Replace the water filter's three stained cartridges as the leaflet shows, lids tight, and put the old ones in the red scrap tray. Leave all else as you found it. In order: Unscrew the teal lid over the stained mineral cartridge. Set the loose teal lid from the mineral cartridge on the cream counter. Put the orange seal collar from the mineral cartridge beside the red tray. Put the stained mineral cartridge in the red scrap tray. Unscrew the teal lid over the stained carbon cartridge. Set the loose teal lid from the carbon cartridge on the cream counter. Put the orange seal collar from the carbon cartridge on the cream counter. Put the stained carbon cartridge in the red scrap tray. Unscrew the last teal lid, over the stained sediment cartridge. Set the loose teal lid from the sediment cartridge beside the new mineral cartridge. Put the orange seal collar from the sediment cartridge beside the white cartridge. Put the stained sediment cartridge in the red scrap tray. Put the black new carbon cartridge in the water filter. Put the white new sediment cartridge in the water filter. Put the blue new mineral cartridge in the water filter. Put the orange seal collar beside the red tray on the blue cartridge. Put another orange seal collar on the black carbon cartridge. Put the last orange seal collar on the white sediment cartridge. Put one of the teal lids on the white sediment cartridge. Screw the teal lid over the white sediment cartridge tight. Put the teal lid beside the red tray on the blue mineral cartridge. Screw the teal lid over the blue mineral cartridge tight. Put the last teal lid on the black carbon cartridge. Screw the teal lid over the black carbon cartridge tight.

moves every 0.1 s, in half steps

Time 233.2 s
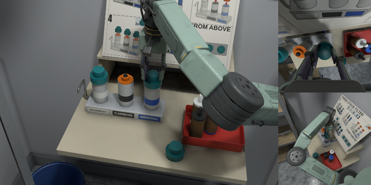C541 R513653451500600500594500467039e549609371

R500508500
hold
hold
R500504500500540500490
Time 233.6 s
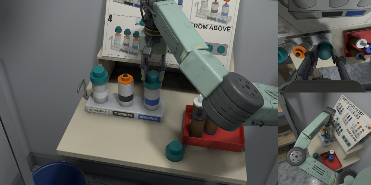C541 R513653451500600500594500465039e549610370

R500504500500582500500
R500504500500608500500
R500504500500612500500e472552502
R500504500500614500500
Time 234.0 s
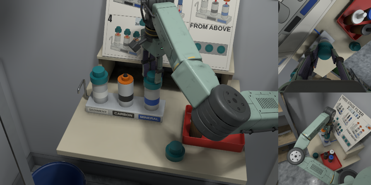C541 R513653451500600500552500415038e544618371

R500504500500616500500e490520502
R500504500500614500500e504496498
R500504500500618500500e501500499
R500504500500616500500e497504500
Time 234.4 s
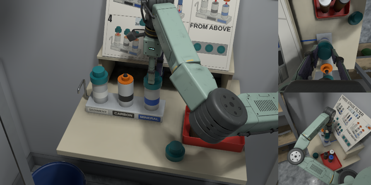C541 R513653451500600500462500407038e543620371

R499504501500616500500e497506500
R499504501500616500500e503496500
R499504501500618500500e499502501
R499504501500618500500e499500501
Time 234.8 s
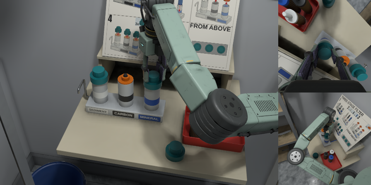C541 R513653451500600500406500466038e543620371

R499502501500616500500e499502501
R500502503500618500500e500498500
R501502501500618500500e496506502
R501502501500616500500e499502501
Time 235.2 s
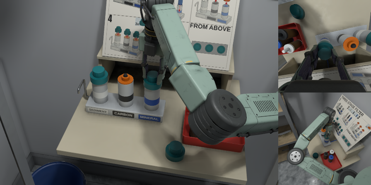C541 R513653451500600500408500538038e543621370

R501502501500616500500e503492503
R501502501500618500500e500496503
R501502501500614500500e499502501
R501500501500616500500e496506502
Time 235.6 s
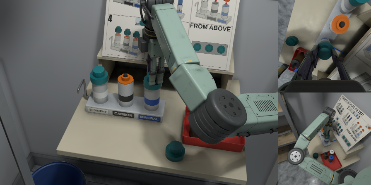C541 R513654451500600500467500594038e543620371

R501500501500614500500e501496501
R501500501500610500500e499502501
R501500501500598500510e504492498
R501500501500560500509e507486498
